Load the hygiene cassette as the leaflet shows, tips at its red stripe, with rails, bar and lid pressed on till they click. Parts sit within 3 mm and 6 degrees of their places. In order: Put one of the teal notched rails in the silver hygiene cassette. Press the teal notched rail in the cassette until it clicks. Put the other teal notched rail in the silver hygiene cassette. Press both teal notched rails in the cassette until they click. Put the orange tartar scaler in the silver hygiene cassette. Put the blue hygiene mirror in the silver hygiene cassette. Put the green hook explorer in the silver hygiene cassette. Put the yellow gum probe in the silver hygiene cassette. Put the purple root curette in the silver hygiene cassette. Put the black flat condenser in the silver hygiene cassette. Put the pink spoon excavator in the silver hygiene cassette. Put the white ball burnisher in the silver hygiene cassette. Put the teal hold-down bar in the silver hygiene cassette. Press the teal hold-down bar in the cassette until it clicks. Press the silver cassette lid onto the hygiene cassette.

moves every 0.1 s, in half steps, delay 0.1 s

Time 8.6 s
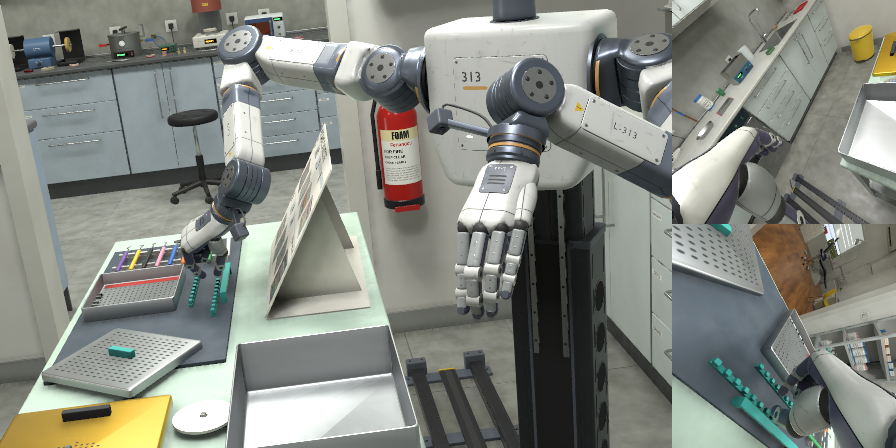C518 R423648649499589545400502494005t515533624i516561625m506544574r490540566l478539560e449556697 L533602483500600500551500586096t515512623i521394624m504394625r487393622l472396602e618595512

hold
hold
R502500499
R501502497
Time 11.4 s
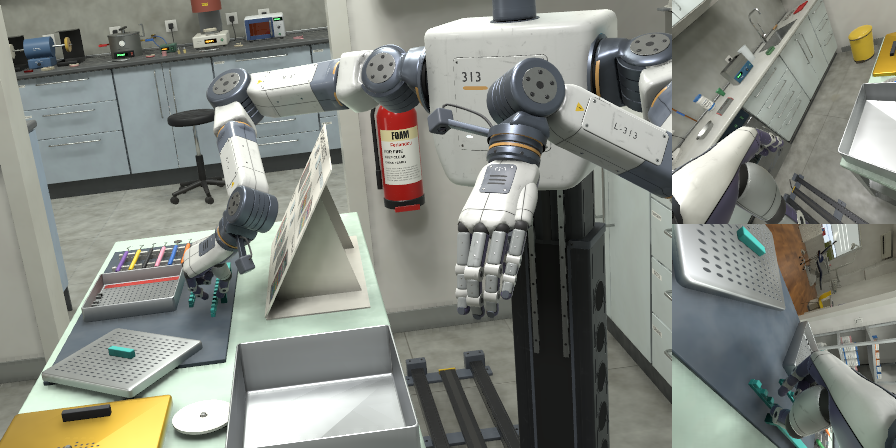C518 R425655636498587550400500495004t516533624i516561625m506544574r490540566l478539560e444574687 L533602483500600500551500586096t515512623i521394624m504394625r487393622l472396602e618595512

hold
hold
hold
Rt499504500i500496500
hold
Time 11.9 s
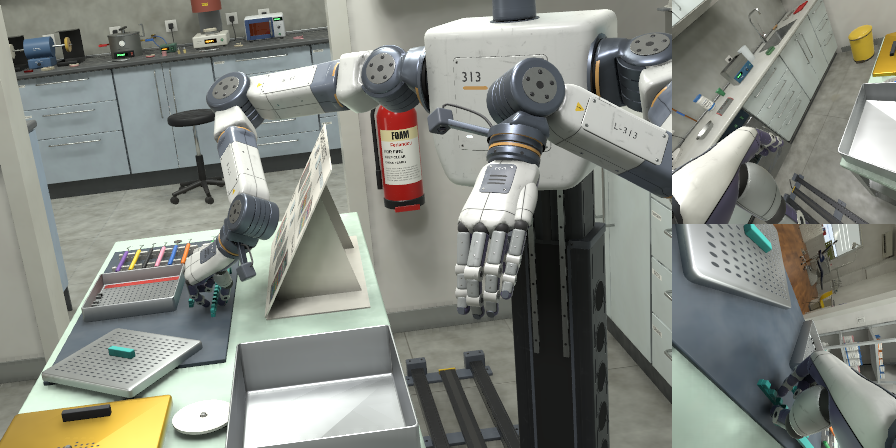C518 R425658636498587549400500495004t516533624i516561625m506544574r490540566l478539560e443575687 L533602483500600500551500586096t515512623i521394624m504394625r487393622l472396602e618595512

hold
Rt500504500i500496500
Rt500502500i500496500
Rt500501500i500499500
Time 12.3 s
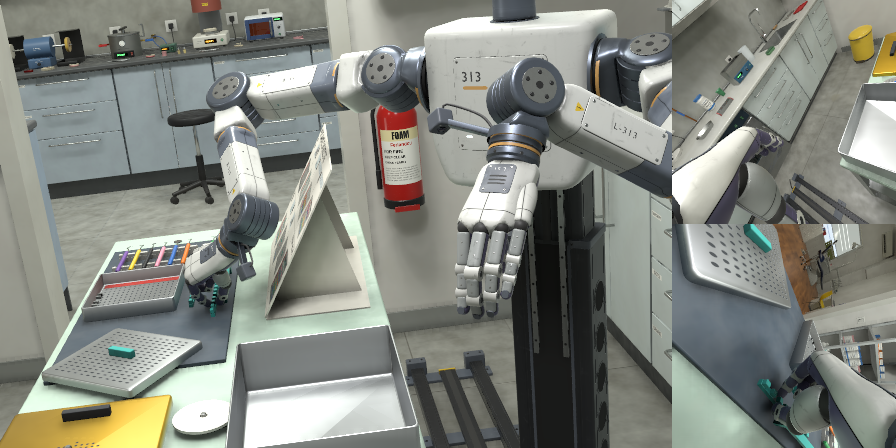C518 R425658636498587549400500495000t515536624i516557626m506544574r490540566l478539560e443575687 L533602483500600500551500586096t515512623i521394624m504394625r487393622l472396602e618595512

Rt501505498i501495498m500500499r500500499l501500499
Rt501510496i501491496m500500497r500500497l501500497
Rt501511496i502490496
Ri502489496m500500497r500500497l501500497
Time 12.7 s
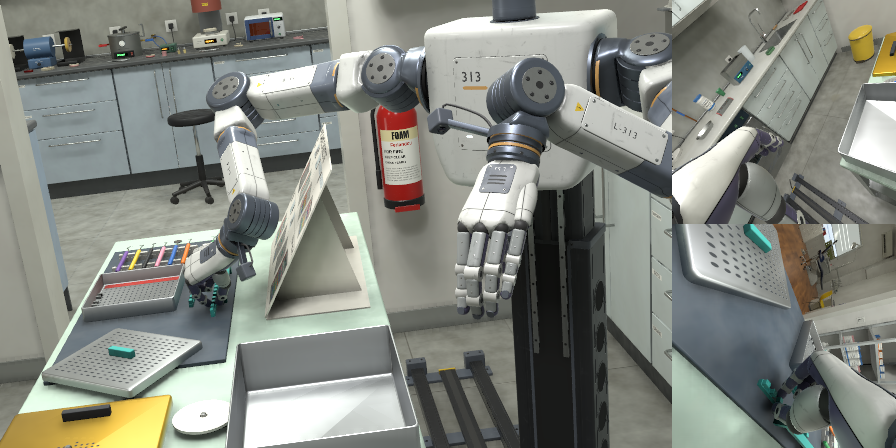C518 R425658636498587549400500495000t515537624i516556625m506544573r490540565l479539559e443575687 L533602483500600500551500586096t515512623i521394624m504394625r487393622l472396602e618595512

Rm500500497r500500497l501500497
Rm500500497
Rm500500497r500500497l500500498
Rl501499499
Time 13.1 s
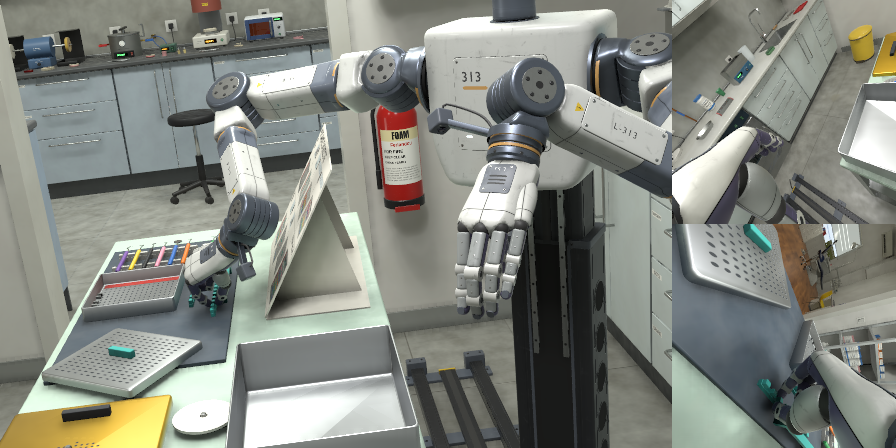C518 R425658637498587549400500495000t515537624i516556625m507544569r490540561l479539555e443575687 L533602483500600500551500586096t515512623i521394624m504394625r487393622l472396602e618595512

hold
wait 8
R500484500
R500470500
R500464500
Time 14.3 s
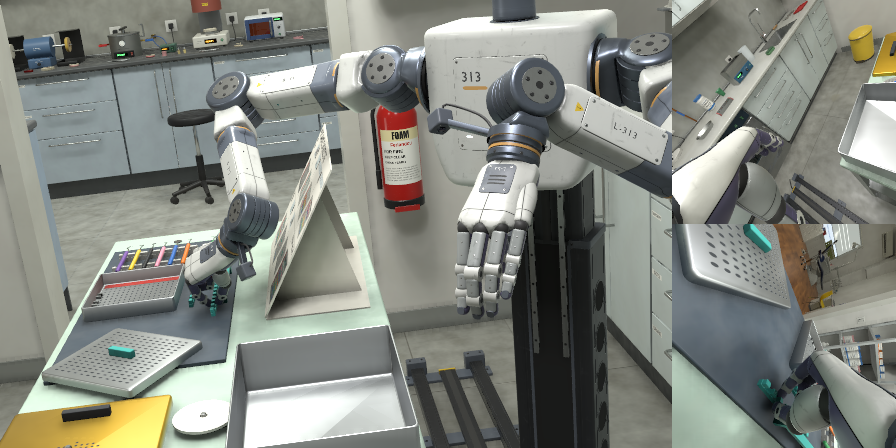C518 R425657636498587549400500495000t515537624i516556625m507544567r490539559l480538554e443574687 L533602483500600500551500586096t515512623i521394624m504394625r487393622l472396602e618595512

R501468502
R500480500
R500492500
hold
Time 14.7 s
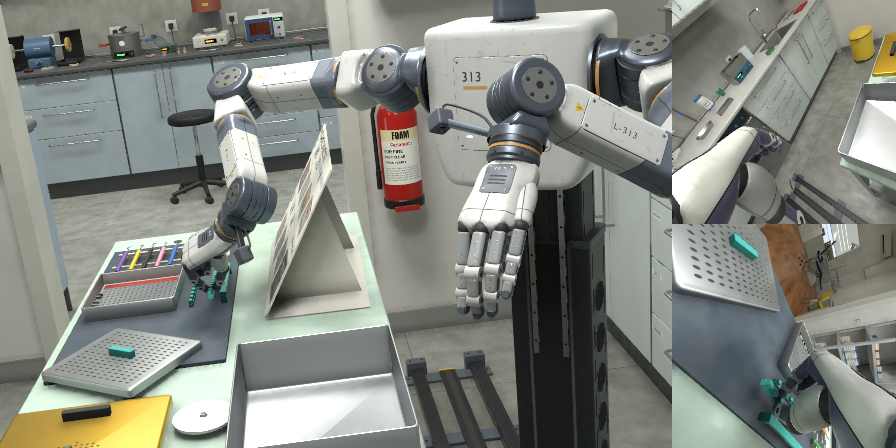C518 R425650637498587549400500495000t515537624i516555625m507544567r490539559l480538554e444571689 L533602483500600500551500586096t515512623i521394624m504394625r487393622l472396602e618595512

hold
R496502484
R491506468
R488508454
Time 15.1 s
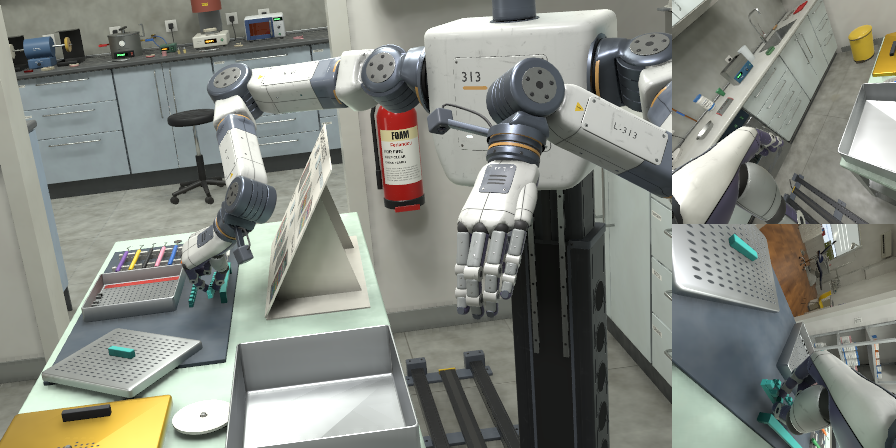C518 R425650636498587549400500495000t515537624i516555625m507544567r490539559l480538554e444572688 L533602483500600500551500586096t515512623i521394624m504394625r487393622l472396602e618595512

R486510450
R488518463
R495526482
R500528496
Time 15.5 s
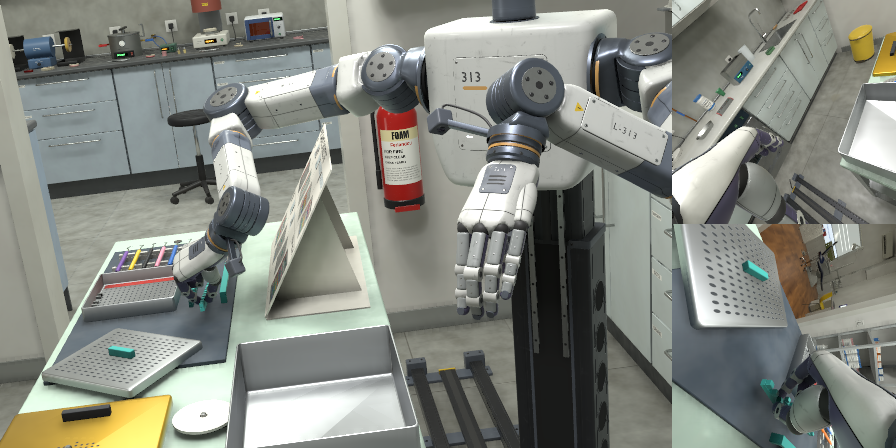C518 R422653626498587549400500495000t515537624i516555625m507544567r490539559l480538554e442580682 L533602483500600500551500586096t515512623i521394624m504394625r487393622l472396602e618595512

R500524500
R500514500
hold
hold
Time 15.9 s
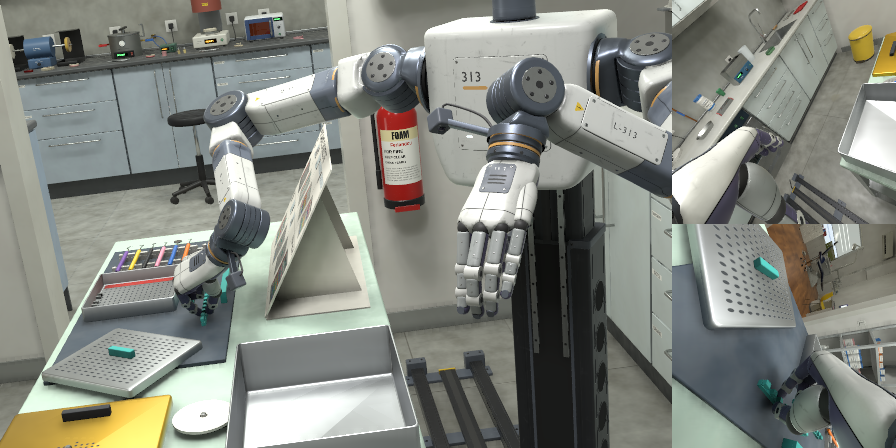C518 R422658626498587549400500495000t515537624i516555625m507544567r490539559l480538554e442583680 L533602483500600500551500586096t515512623i521394624m504394625r487393622l472396602e618595512

hold
Rt501505498i501495498l500499500
Rt500501500i500499500l500500501
Rt500498500i500502500l500501500
Rt500497500i500503500l500501500
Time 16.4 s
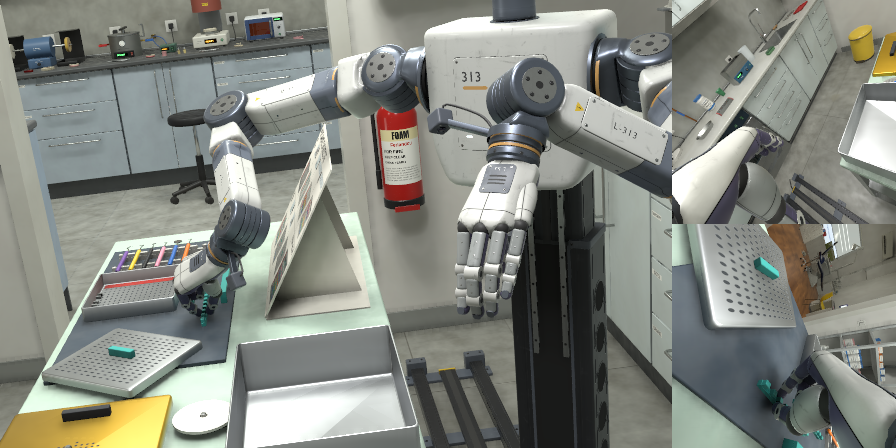C518 R422658626498587549400500495000t515537624i516556625m507544567r490539559l479538554e442583680 L533602483500600500551500586096t515512623i521394624m504394625r487393622l472396602e618595512

hold
hold
Ri499502500m500500502r500500502l500500502
Rt500499500m500499503r500501503l500500503
Ri499502500m500499504r500500504l500500503
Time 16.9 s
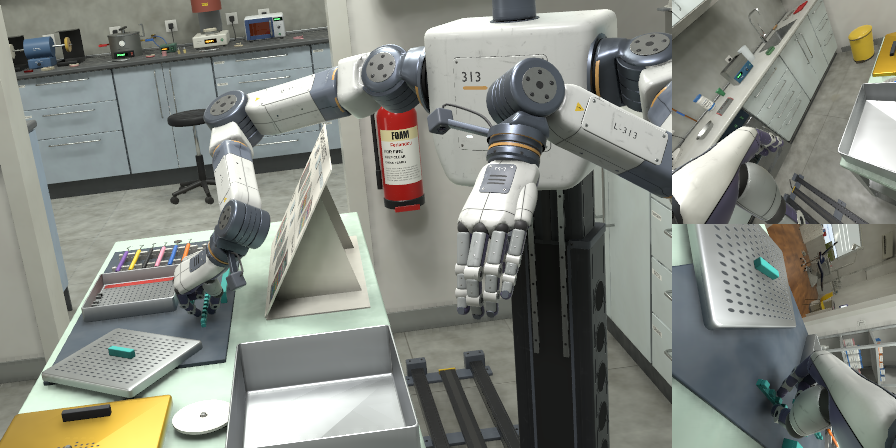C518 R422658626498587549400500495002t515534624i516559625m507544567r490540559l479539554e442583680 L533602483500600500551500586096t515512623i521394624m504394625r487393622l472396602e618595512

Rm500499503r500501503l500501503
Rm500500502r500500503l500500502
R499502507m500500502
R499502519r500500502l500500501
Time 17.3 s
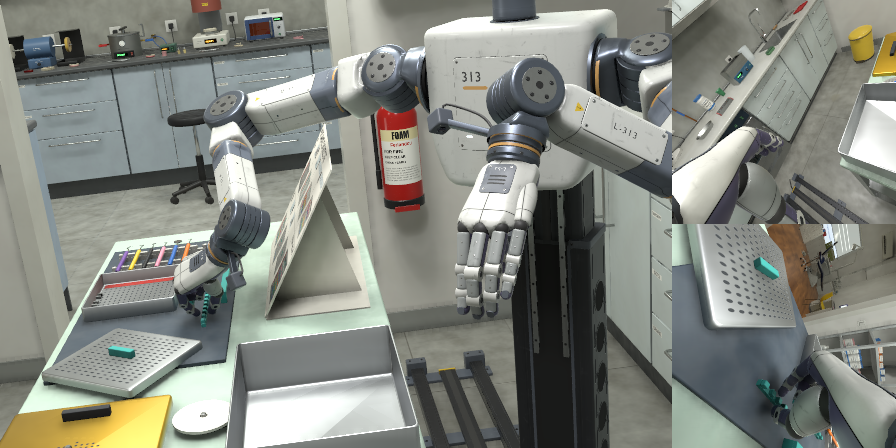C518 R422658626498587549400500495003t515533624i516561625m507543572r490540564l478539558e442583680 L533602483500600500551500586096t515512623i521394624m504394625r487393622l472396602e618595512

R498500529503500501500m500501502
R498500533
R500502532
R500502530
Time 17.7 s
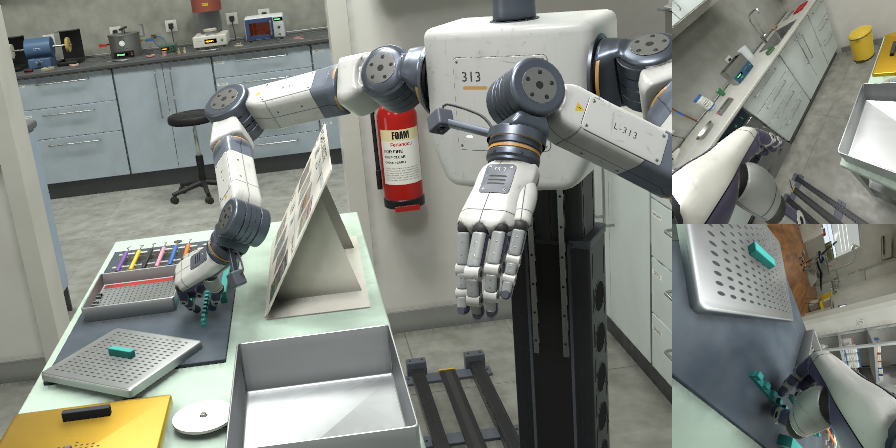C518 R422658631497586550400500495004t515533624i515561625m507543574r490540566l478539559e442580683 L533602483500600500551500586096t515512623i521394624m504394625r487393622l472396602e618595512

R498500522
hold
hold
hold
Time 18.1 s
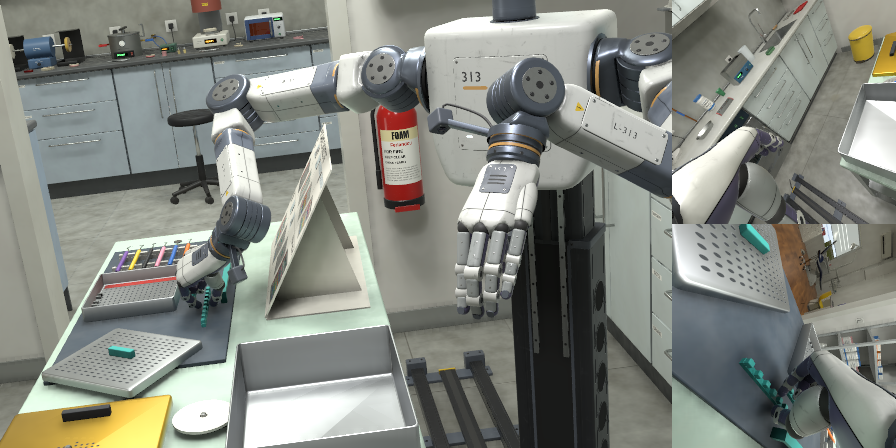C518 R422658636497586550400500495004t515533624i515561625m507544574r490540566l478539559e443576686 L533602483500600500551500586096t515512623i521394624m504394625r487393622l472396602e618595512

Rt500503501i500496501
hold
Rt500504500i500495500
Rt500505500i501492499
Rt500505500
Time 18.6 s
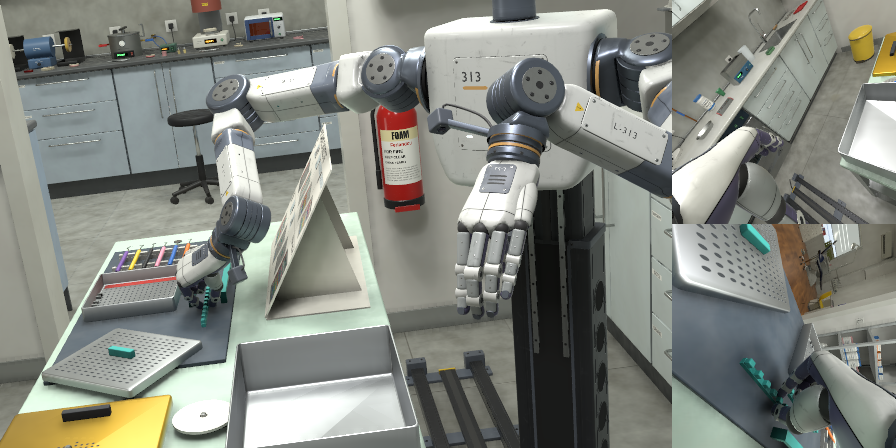C518 R422658636498586550400500495000t515536625i516558626m507544574r490540566l478539559e443576686 L533602483500600500551500586096t515512623i521394624m504394625r487393622l472396602e618595512

Rt501504499i501495498
Rt501508497i501491497m500500497r500500498l501500498
Rt502509496i502491496r500500497
Rt501511497i502489497m500500497l501501497
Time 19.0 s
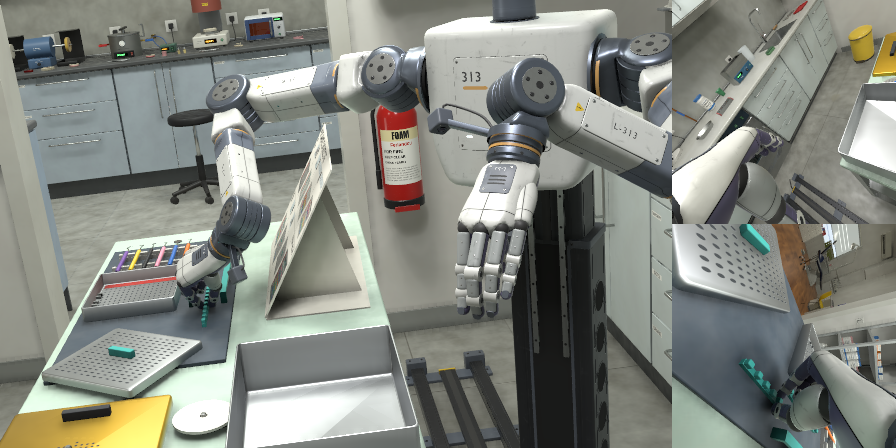C518 R422658636497586550400500495000t515536625i516556626m507544574r490540566l478539559e443576686 L533602483500600500551500586096t515512623i521394624m504394625r487393622l472396602e618595512

Rm500500497r500500497
Rt501510497m500500497r500500497l501500498
Rm500500497l500500498
Rm500500497r499500497l500500498
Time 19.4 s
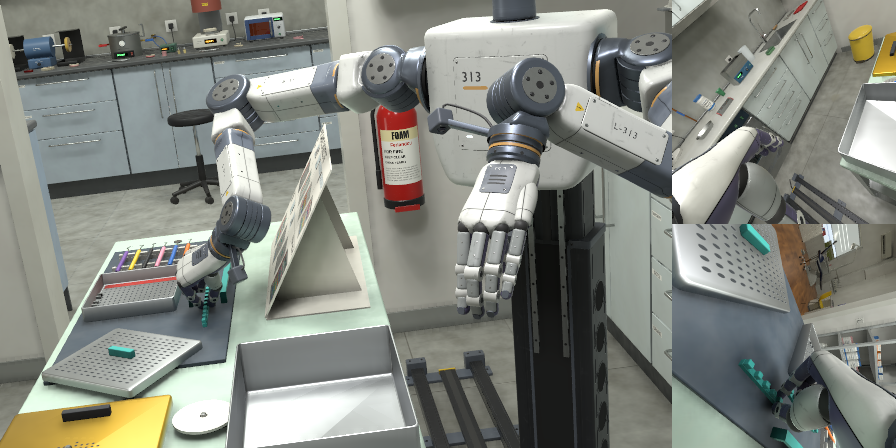C518 R422658635497586550400500495000t515537625i516555626m507544569r491540562l479540556e443576686 L533602483500600500551500586096t515512623i521394624m504394625r487393622l472396602e618595512

hold
Rm500500497r500500498l501499499
hold
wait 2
Rl501499501
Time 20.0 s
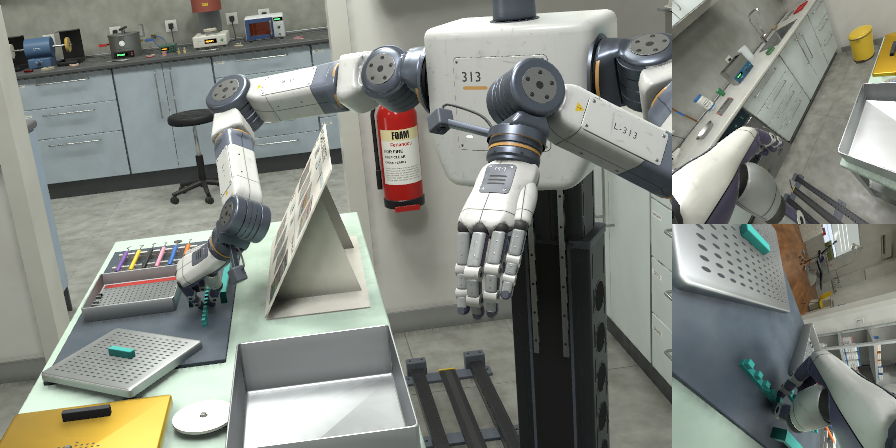C518 R422658636497586550400500495000t515537625i516555626m507544565r491540559l479539553e443576686 L533602483500600500551500586096t515512623i521394624m504394625r487393622l472396602e618595512

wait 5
R501482502
R499462503
R494444501500494500500
R489438501500488500500
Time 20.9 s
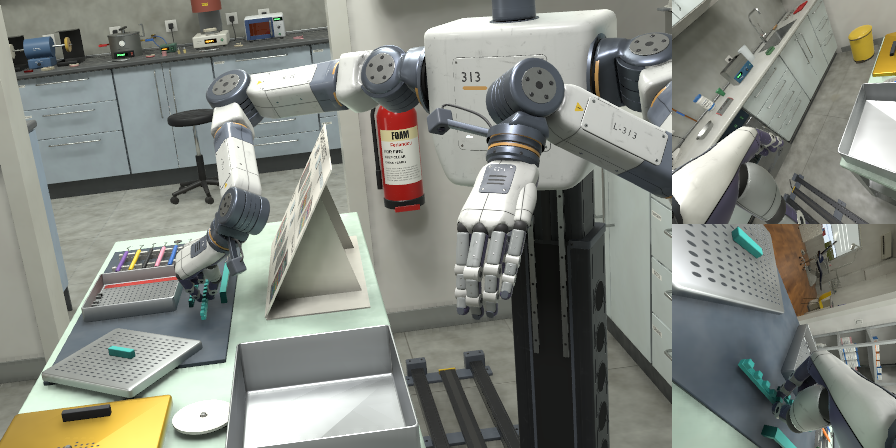C518 R422653636497586550400500495000t515537625i516555626m507544565r491540559l480538554e443574687 L533602483500600500551500586096t515512623i521394624m504394625r487393622l472396602e618595512

R480456505500478500500
R471482509500470500500
R467498511500464500500
R467502511500462500500
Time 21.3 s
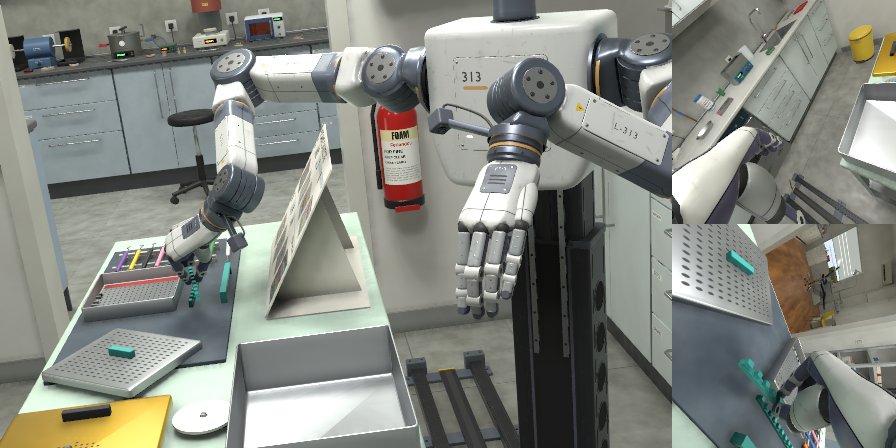C518 R417645637490586549402500480000t515537625i516555626m507544565r491540559l480538554e446565692 L533602483500600500551500586096t515512623i521394624m504394625r487393622l472396602e618595512

R468500509500464500500
R466500510500464500500e519464522
R466500510498464501500
R466500510497464499500
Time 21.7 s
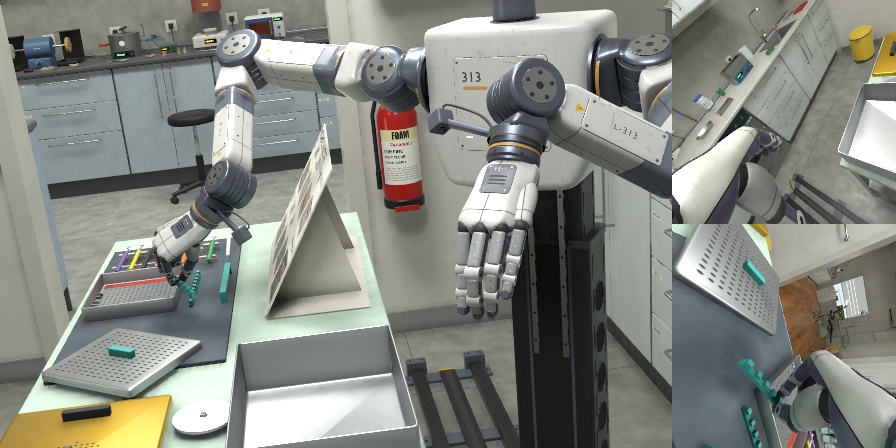C518 R409646639476586545412500452000t515537625i516555626m507544565r491540559l480538554e449556697 L533602483500600500551500586096t515512623i521394624m504394625r487393622l472396602e618595512

R467500511499464498500
R467500511500464500500
R467500511498464501500
R467502511498464501500
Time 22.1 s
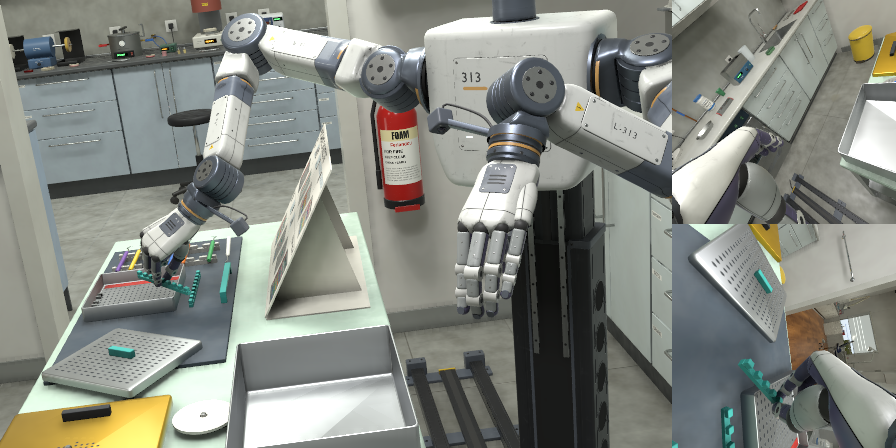C518 R402646641465586537428501430000t515537624i516555626m507544565r491540559l480538554e453549700 L533602483500600500551500586096t515512623i521394624m504394625r487393622l472396602e618595512

R466500510498464501500
R465500511499464498500
R466500512499464498500
R467502511500464500500
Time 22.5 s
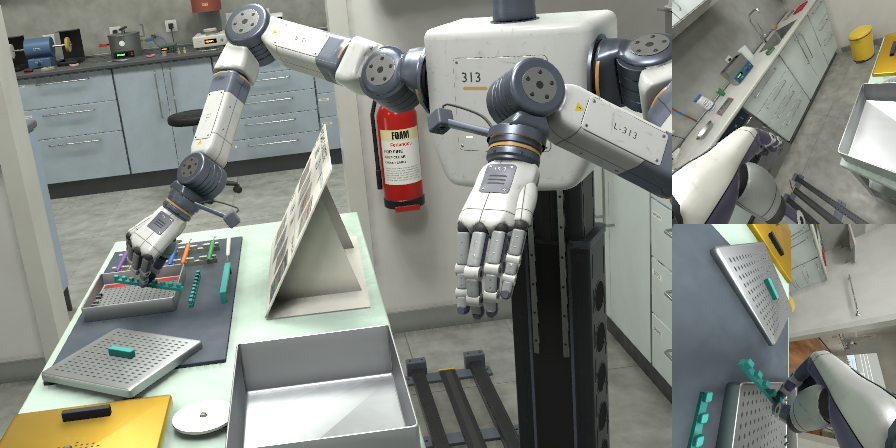C518 R394646643457587526449500414000t515537624i516555626m507544565r491540559l480538554e455545701 L533602483500600500551500586096t515512623i521394624m504394625r487393622l472396602e618595512

R466502510498464501500
R467504511498466501500
R473510508500472500500
R481514506500480500500
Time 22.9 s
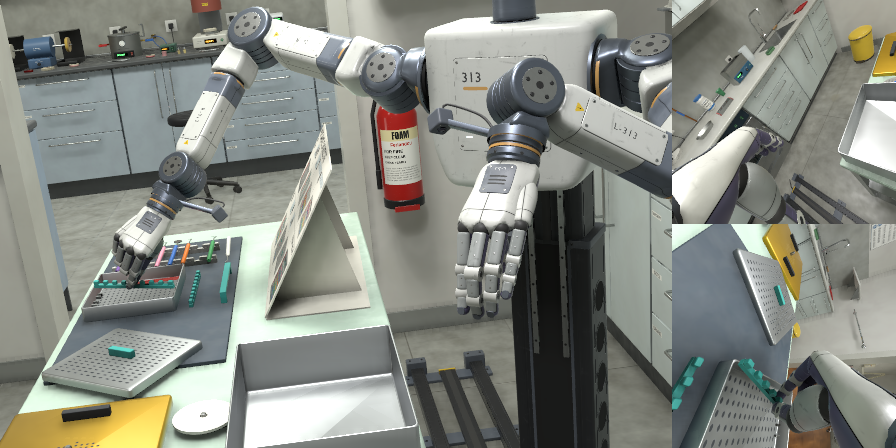C518 R387647645451586514473500404000t515537624i516555626m507544565r491540559l480538554e456546703 L533602483500600500551500586096t515512623i521394624m504394625r487393622l472396602e618595512

R490510503499488498500
hold
R502500499500500500500
hold
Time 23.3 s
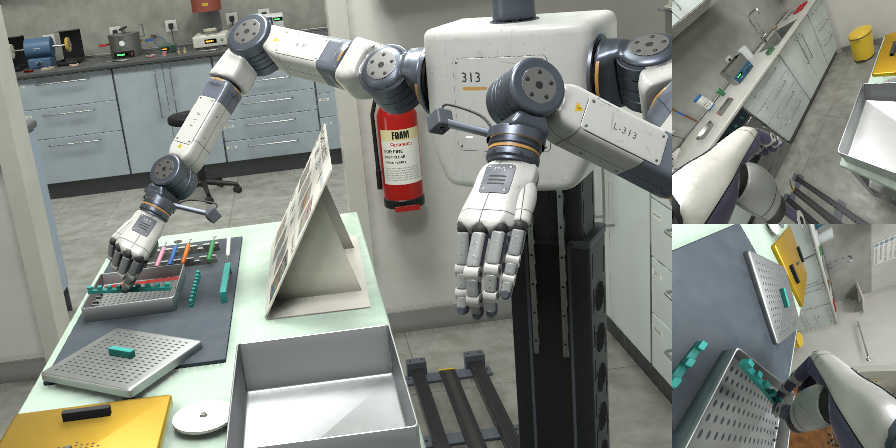C518 R385648645451587510480500402000t515537624i516555626m507544565r491540559l480538554e456550704 L533602483500600500551500586096t515512623i521394624m504394625r487393622l472396602e618595512

hold
R500510496500502500500
R501520493499500498500
R502522495499488498500
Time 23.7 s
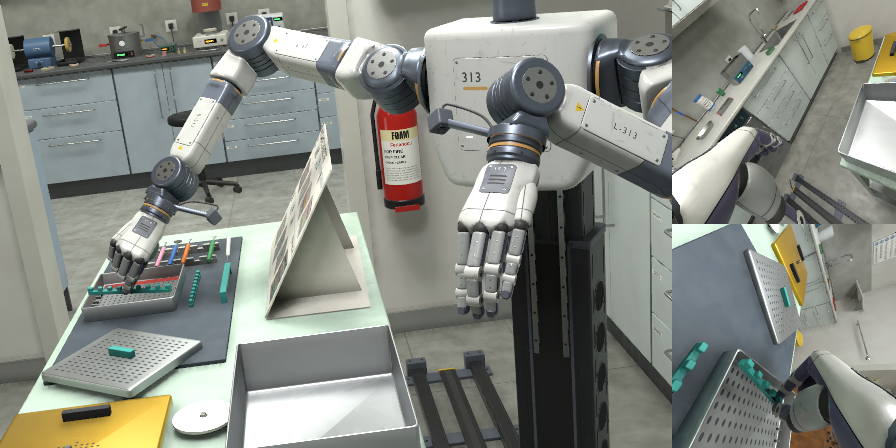C518 R385650644451587510479500402000t515537624i516555626m507544565r491540559l480538554e456550704 L533602483500600500551500586096t515512623i521394624m504394625r487393622l472396602e618595512

R500514500500474500500
R500512504500470500500
R500512504500472500500
R501510502500482500500
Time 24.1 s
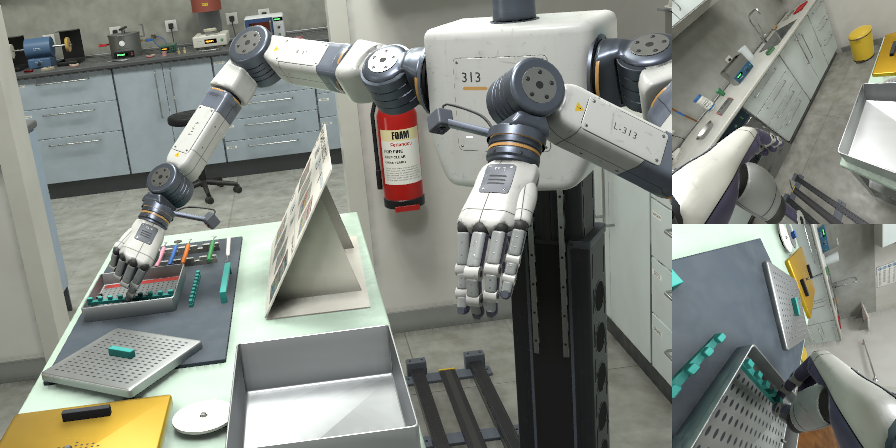C518 R385653644451587502496500400000t515537624i516555626m507544565r491540559l480538554e456556705 L533602483500600500551500586096t515512623i521394624m504394625r487393622l472396602e618595512

hold
hold
R500498500
R500500500
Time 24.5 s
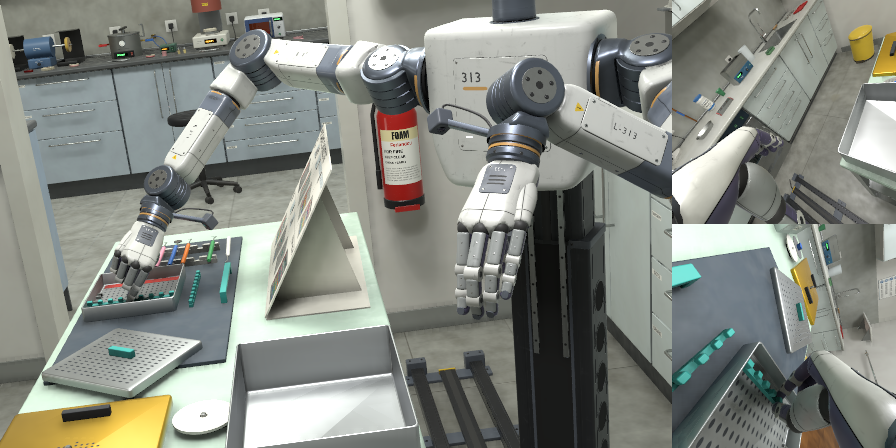C518 R385654644451587499502500400000t515537624i516555626m507544565r491540559l480538554e455558705 L533602483500600500551500586096t515512623i521394624m504394625r487393622l472396602e618595512

R500504500
R499508498499498498500
R499512498
R500512500
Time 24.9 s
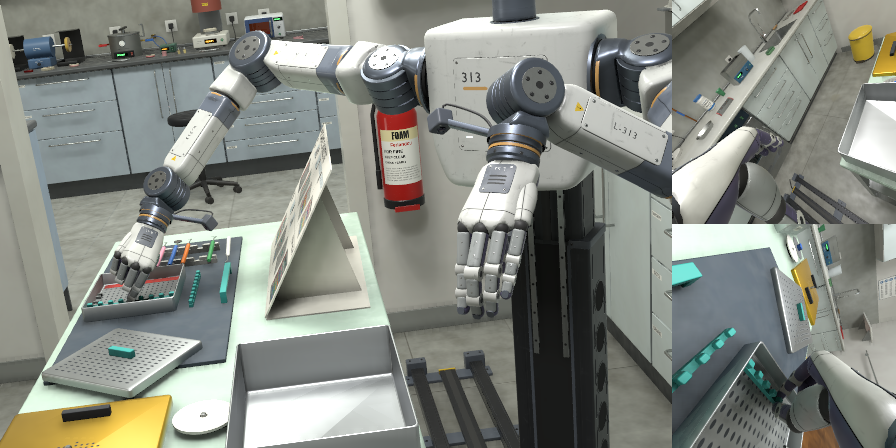C518 R385655644451587498502500400000t515537624i516555626m507544565r491540559l480538554e455558705 L533602483500600500551500586096t515512623i521394624m504394625r487393622l472396602e618595512

hold
R501502502
hold
R500500500
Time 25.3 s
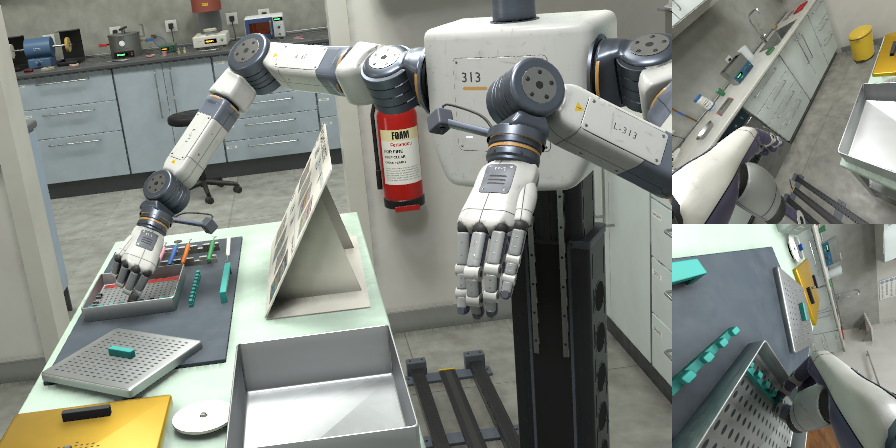C518 R385656644451587498503499400000t515537624i516555626m507544565r491540559l480538554e455559705 L533602483500600500551500586096t515512623i521394624m504394625r487393622l472396602e618595512

Rt501507498i501492498l500500501
Rt500503499i500497499l500500501
Rt500499500i500501500l501500500
Rt500497500i500503500l500500499
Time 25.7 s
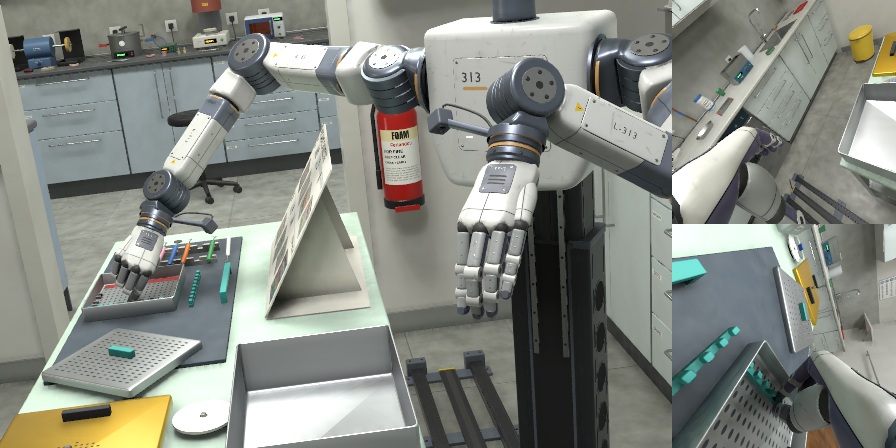C518 R385656644451587498503499400000t514536625i516555627m507544565r491540559l479538555e455559705 L533602483500600500551500586096t515512623i521394624m504394625r487393622l472396602e618595512

Rt500496500i499509501
Rt500494500i498514500m500500504r500500503l500500502
Rt500495499i498514499m500500506r500500504l500500502
Rt501499500i499506499m500500506r500499504l500501504
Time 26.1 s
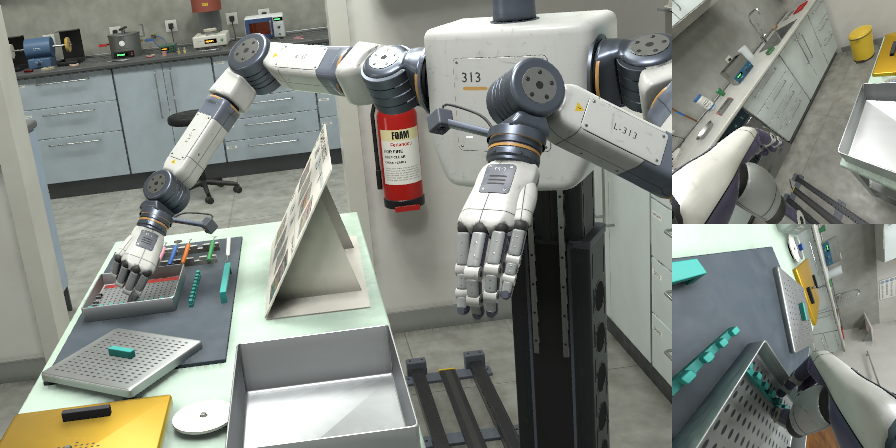C518 R385656644451587498503499400007t514531625i515562627m507544567r491540560l479538555e455559705 L533602483500600500551500586096t515512623i521394624m504394625r487393622l472396602e618595512

Ri500499499m499500505
Ri500497499r499500502l500501503
R500498500t500501500i500496499l500500502
R500486504496500500500m500500502r500500502
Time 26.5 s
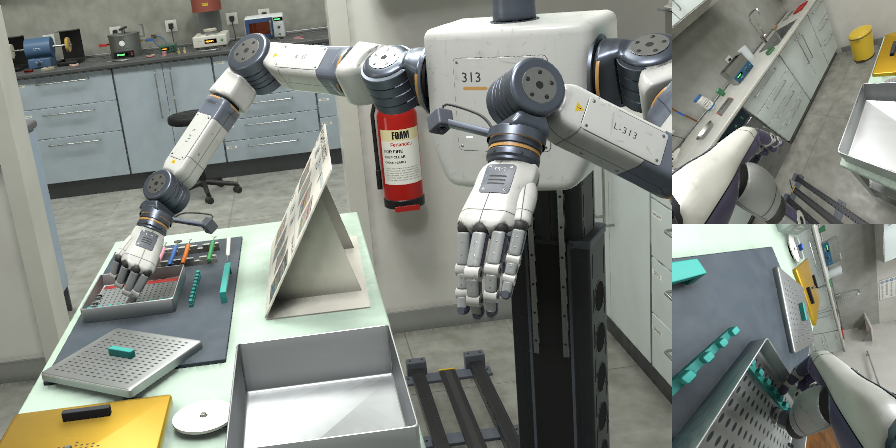C518 R385656644451587498503499400008t515531625i515563625m506543573r490539563l479539558e455559705 L533602483500600500551500586096t515512623i521394624m504394625r487393622l472396602e618595512

R500474512491498500500i500499500r500500502
R500484521485496502500
R498502526480494502500r500501501
R498514517485496502500
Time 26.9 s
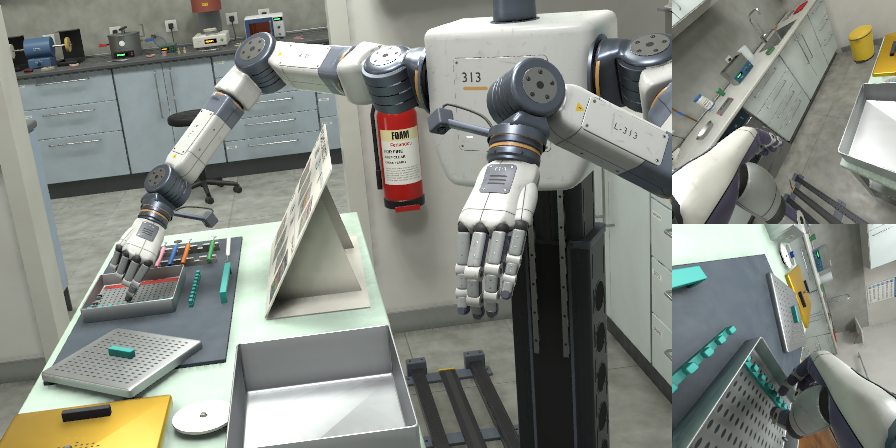C518 R385653647451587490504491400007t515531625i515562625m506543574r490539566l479539559e458560708 L533602483500600500551500586096t515512623i521394624m504394625r487393622l472396602e618595512

R498518505
R498522501
R498526501502500499500
R499526503
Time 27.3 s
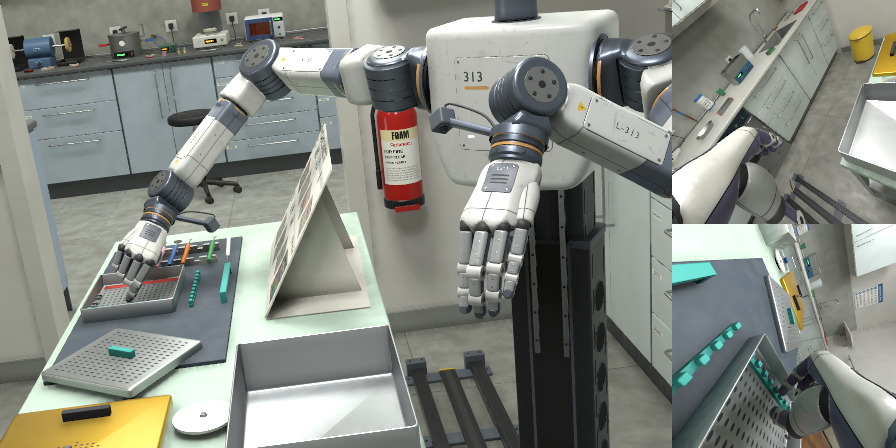C518 R385654648450585484506485401007t515531625i515562625m506543574r490540566l479539559e459564709 L534602483500600500551500586096t515512623i521394624m504394625r487393622l472396602e618595512

hold
hold
R498526501
R498522501t500501500i500500501
R498508501t500506498i500497499m500500499
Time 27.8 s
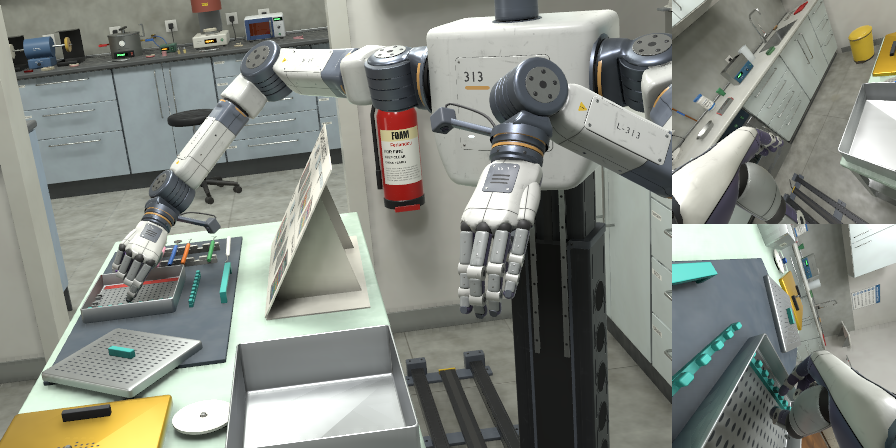C518 R385654648449585484506484401007t515531625i515562625m506543574r490540566l479539559e459564710 L534602483500600500551500586096t515512623i521394624m504394625r487393622l472396602e618595512

R499490503505498497500t501511497i502492498m500500497r500500497l500501498
R501468502506492499500t499500500i500498500m500501500r499500500l501500500
R509452504507486501500t500496501m500500501r500500501l500500501
R518462508508478502500
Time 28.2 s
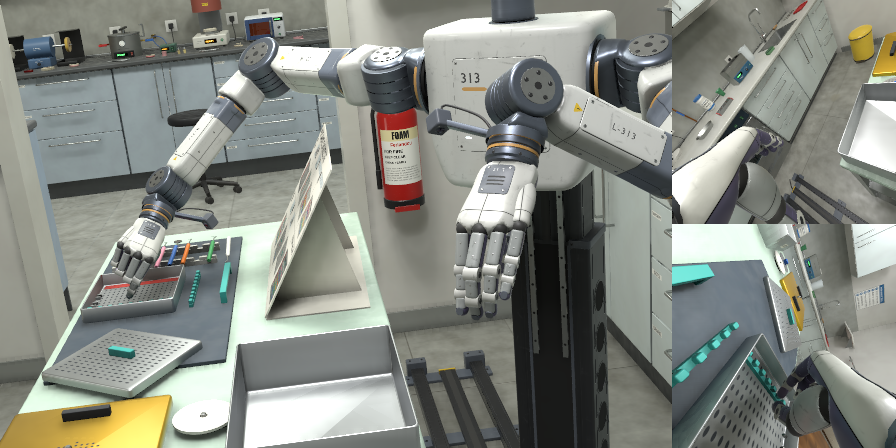C518 R385652648451586484508487401000t516538623i516557624m506544572r490540564l479539558e460561710 L533602483500600500551500586096t515512623i521394624m504394625r487393622l472396602e618595512

R520482512511470503500
R518496513513466502500
R518502511513466502500
R519502510511466503500
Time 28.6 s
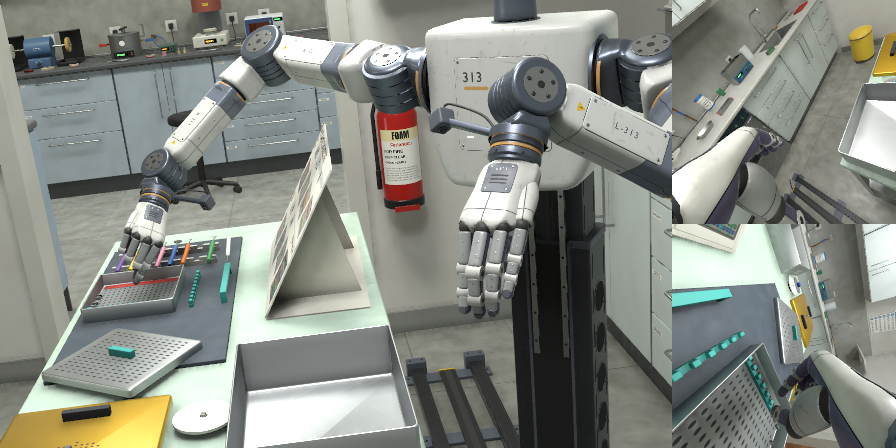C518 R389646650452586482525493403005t515532624i515561626m506544574r490540566l478539560e460556710 L534602483500600500551500586096t515512623i521394624m504394625r487393622l472396602e618595512

R522500511511466503500e496502497
R523500512513466502500
R520502512513466502500
R519504510511466503500
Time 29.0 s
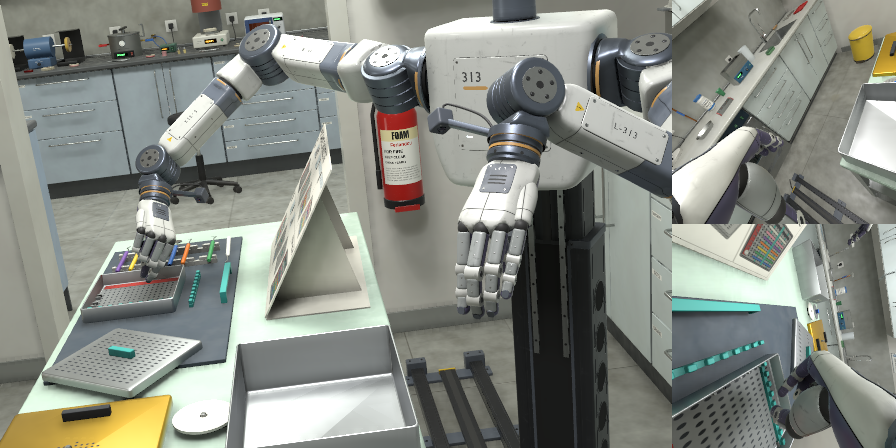C518 R394646652455587477551503414005t515532624i515561626m506544574r490540566l478539560e460556710 L533602483500600500551500586096t515512623i521394624m504394625r487393622l472396602e618595512

R519502510511466503500
R520500512513466502500
R520500512513466502500
R520500512511466503500
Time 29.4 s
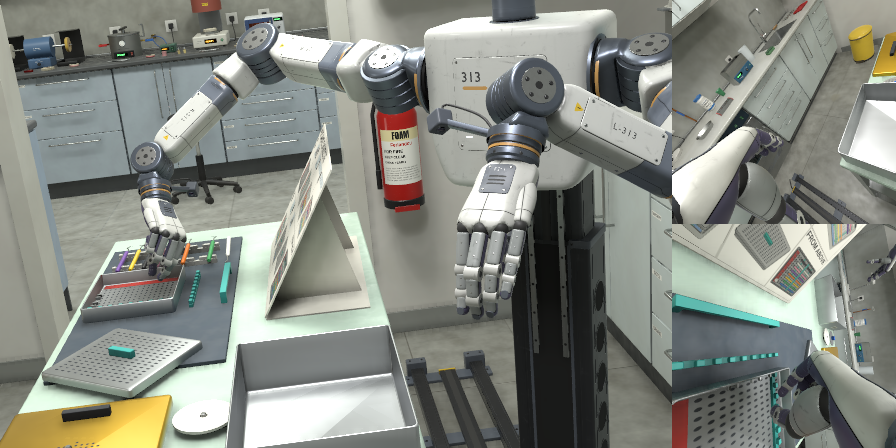C518 R398647655460588474571511430005t515532624i515561626m506544574r490540566l478539560e459555708 L533602483500600500551500586096t515512623i521394624m504394625r487393622l472396602e618595512

R520502512511466503500
R519502510513468502500
R519502510513468502500
R521502509513466502500
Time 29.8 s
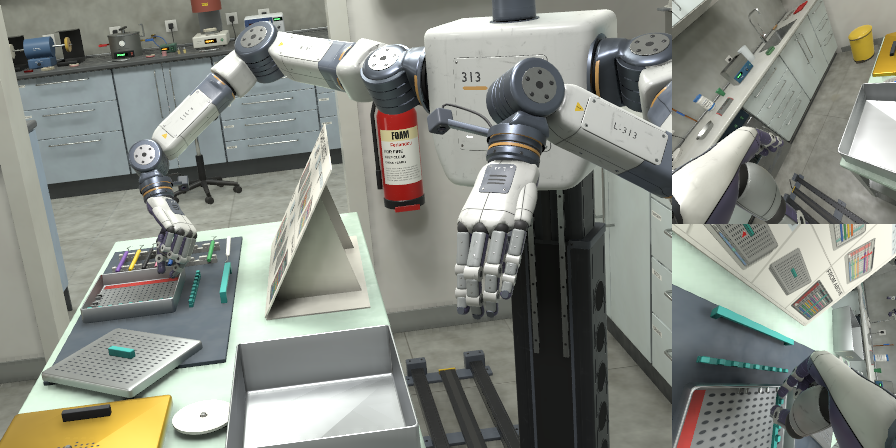C518 R403647657464589472585518451005t515532624i515561626m506544574r490540566l478539560e458554707 L533602483500600500551500586096t515512623i521394624m504394625r487393622l472396602e618595512

R521500509512466505500
R522500511512466505500
R520502512513466502500e500500500
R519504510513466502500e496504497
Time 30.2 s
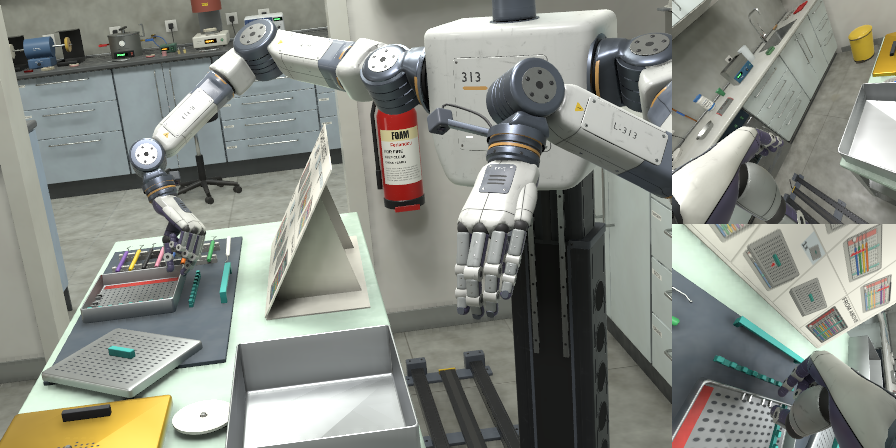C518 R407647659469591471594525475005t515532624i515561626m506544574r490540566l478539560e458553707 L533602483500600500551500586096t515512623i521394624m504394625r487393622l472396602e618595512

R518506508511468503500e496504497
R518512508510472501500e499500498
R513512507507480501500
R506508503504490500500
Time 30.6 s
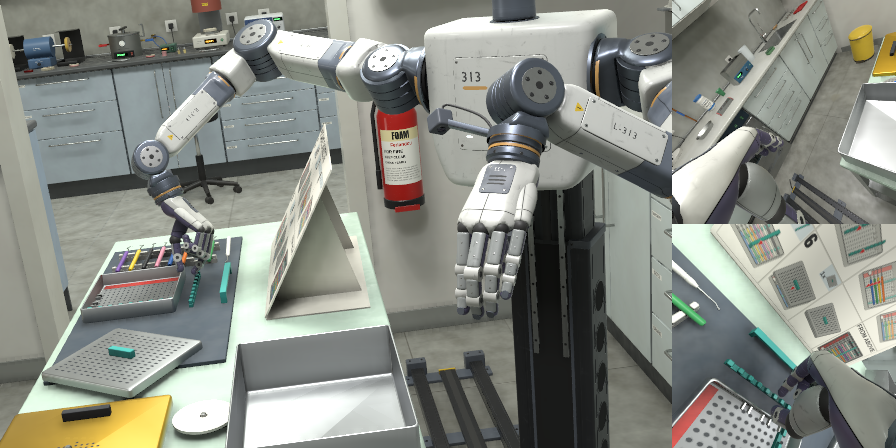C518 R411649661474592472596527500005t515532624i515561626m506544574r490540566l478539560e457553707 L533602483500600500551500586096t515512623i521394624m504394625r487393622l472396602e618595512

hold
hold
R500500500500500500500
R500504500
R502516499
